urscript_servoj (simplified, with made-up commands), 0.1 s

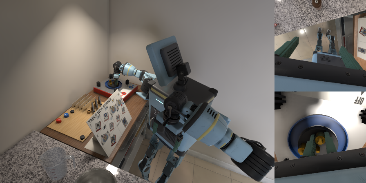R joints 124 139 -93 80 -109 98 166, -67 -774 985, 0 0 -100, 71 70 0, 24. L joints 134 41 -84 112 125 -105 78, 326 166 1287, 0 0 -100, 0 -100 0, 110. Torso joints 506. Base. Camera 762 402 1825, -59 -60 -54, -76 65 10
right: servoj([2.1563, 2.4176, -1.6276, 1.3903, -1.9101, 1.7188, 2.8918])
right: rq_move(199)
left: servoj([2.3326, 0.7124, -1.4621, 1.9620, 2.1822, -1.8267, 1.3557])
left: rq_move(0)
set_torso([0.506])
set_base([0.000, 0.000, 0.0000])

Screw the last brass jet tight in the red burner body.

right: servoj([2.1553, 2.4181, -1.6266, 1.3876, -1.9096, 1.7181, 2.8890])
right: rq_move(164)
set_base([0.000, 0.000, 0.0003])
